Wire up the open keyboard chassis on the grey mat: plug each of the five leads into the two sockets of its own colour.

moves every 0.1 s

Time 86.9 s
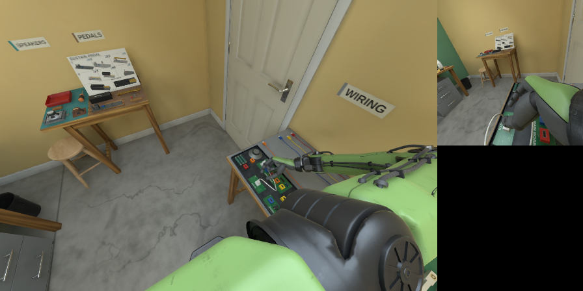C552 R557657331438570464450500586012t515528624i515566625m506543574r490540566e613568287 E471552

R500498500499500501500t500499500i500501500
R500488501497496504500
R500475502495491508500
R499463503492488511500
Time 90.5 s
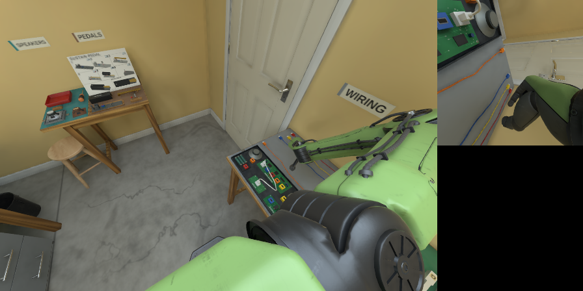C552 R611653363576563515469515594014t515527624i515567625m506543574r490540566e607556302 E471552

R521474484508512480500
R528472483509517481500
R530474481510522485500
R524484476510527492500
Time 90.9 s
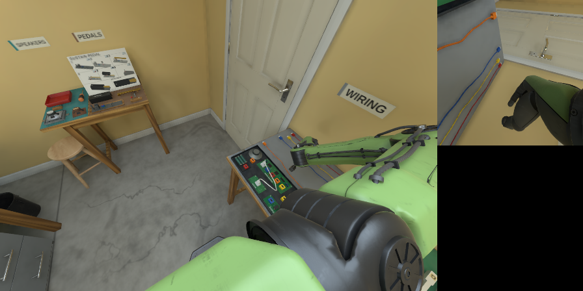C552 R623642355591542499498507600014t515527624i515567625m506543574r490540566e610561295 E471552

R517493472510529498500
R516500470507530498500
R520502471504531496500
R524509473502532497500
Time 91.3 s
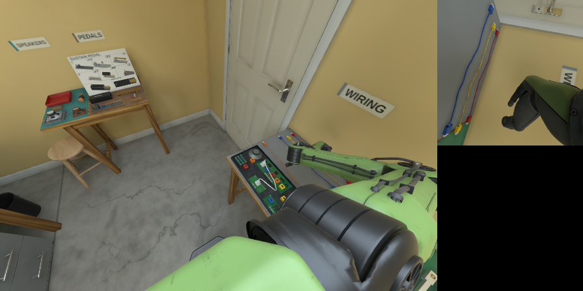C552 R630642342584540463542497591014t515527624i515567625m506543574r490540566e610579284 E471552

R528517475502531498500
R529525477502530500500
R527530480503528502500
R523534485504524504500
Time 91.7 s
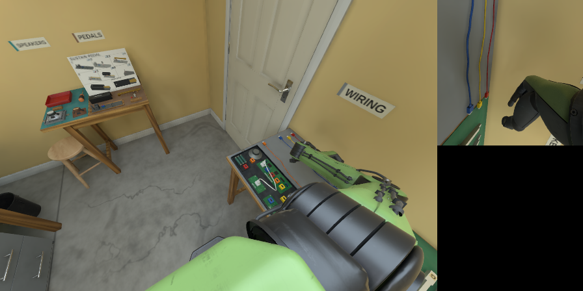C552 R640654331559543432576496564014t515527624i515567625m506543574r490540566e602595284 E471552

R520535489505519505500
R515532492506514505500
R511526495506510504500
R508520497505507503500
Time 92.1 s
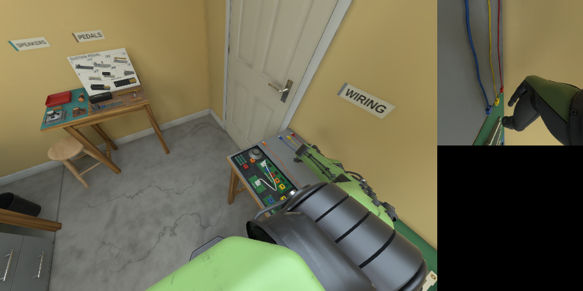C552 R646667328541552425588497547014t515527624i515567625m506543574r490540566e594603289 E471552

R506514498504505502500
R503508499
hold
R500500501
hold
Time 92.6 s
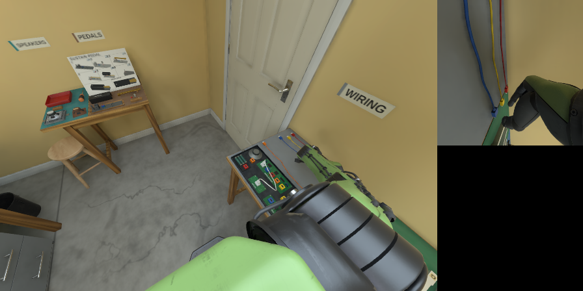C552 R647670327538555425590497544014t515527624i515567625m506543574r490540566e592605291 E471552

R500500501500500500500
R501504499501499500500
R501509496501499501500
R501513495501499502500
R502513495501499502500
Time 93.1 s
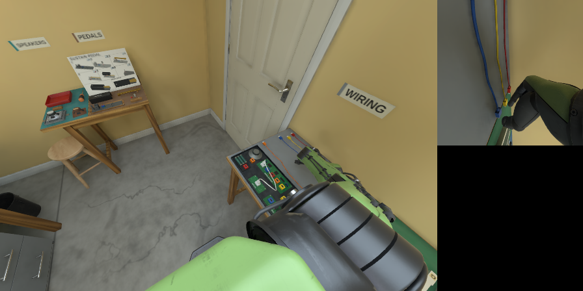C552 R647673326538556427589498545014t515527624i515567625m506543574r490540566e591606290 E471552

R501512496501499502500
R501510497
R501507499501500501500
R500504500501500501500
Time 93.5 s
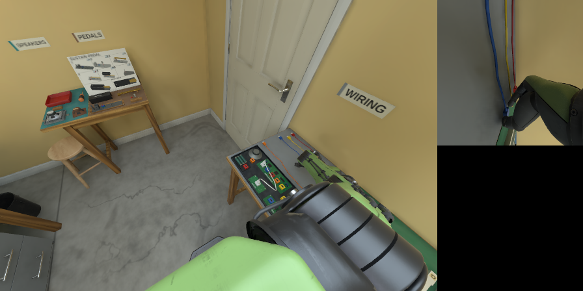C552 R648678325537558428589500546014t515527624i515567625m506543574r490540566e590607290 E471552

hold
hold
R500501500t501505500i500496500
Ri500495500
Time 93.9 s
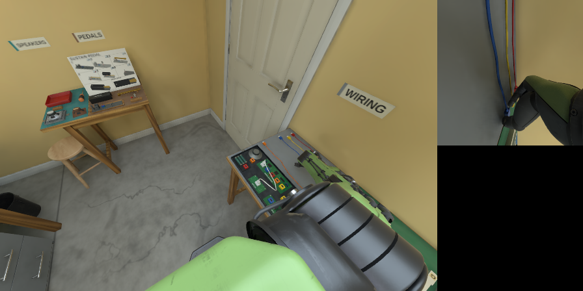C552 R648678325537558428589500546012t514528625i515567626m506543574r490540566e590607290 E471552

Rt501506500
Rt501506500i501493500
Rt501506500i501493500
Rt501506499i501492499
